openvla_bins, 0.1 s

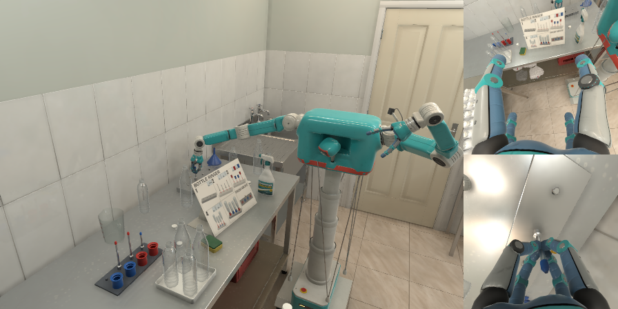R -242 115 2160, -16 92 37, -65 -38 66, 1, tips 0 -7 122, 7 0 121, 0 7 122, -7 0 121. L 605 -46 1333, -70 50 52, 6 -68 73, 126, tips 0 73 123, 73 0 123, 0 -73 123, -73 0 123. Base. Camera 1041, 1 -92 -39

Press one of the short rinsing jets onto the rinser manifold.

128 130 129 128 128 128 0 128 128 128 128 128 128 128 128 128 128 128 128 128 128 128 128 128 128 255 128 128 128 128 128 128 128 128 128 128 128 128 128 128 128
